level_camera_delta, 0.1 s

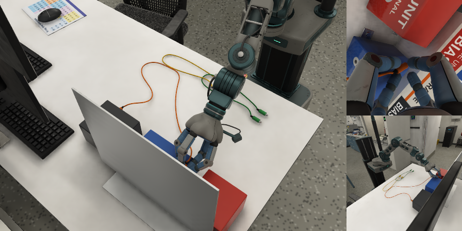R 0 880 465, -47 60 -65, -52 -78 -35, 24, tips 0 -22 158, 21 0 157, 0 21 158, -21 0 157. Camera 994, -3 81 59, 100 4 0

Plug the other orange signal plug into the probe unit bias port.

R498500501500500500489t500506500i496500500m500495500r504500500
